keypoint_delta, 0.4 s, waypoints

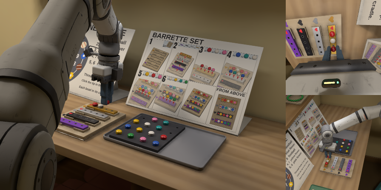R -92 360 1021, -1 100 0, 49 1 87, 17. Camera 419, 2 31 95, 100 -8 0

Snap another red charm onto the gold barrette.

R500513500508500514492500485
